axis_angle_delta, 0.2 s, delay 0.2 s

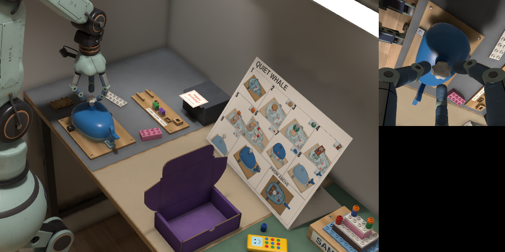R 264 92 132, -1 1 -100, 100 -1 -1, 38, tips 0 -27 146, 23 13 146, -23 13 146. Base. Camera -413 -1255 1204, 49 62 -62, 81 -58 6

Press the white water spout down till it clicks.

position: 0.0 0.0 0.2; gripper: 3.0; thumb: 0.0 0.4 0.0; index: -0.3 -0.2 0.0; middle: 0.4 -0.2 0.0
base: 0.0 0.0 0.0
